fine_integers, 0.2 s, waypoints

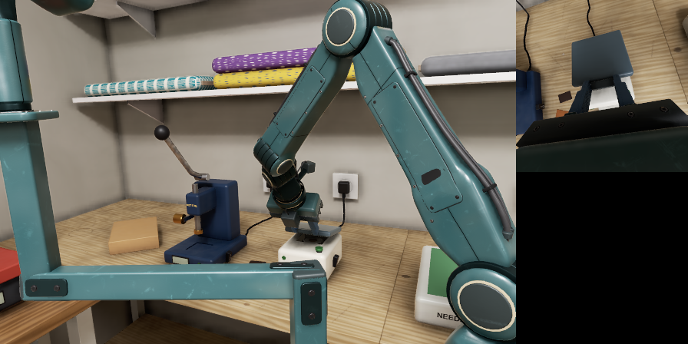R 458 123 981, 55 -35 -76, -54 -84 0, 40. Camera -358 304 1288, 98 -9 -20, -10 -99 -4
45771,12261,98144,26672,-7794,9824,3993

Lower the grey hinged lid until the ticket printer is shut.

45468,12477,95761,26761,-7821,9678,3366
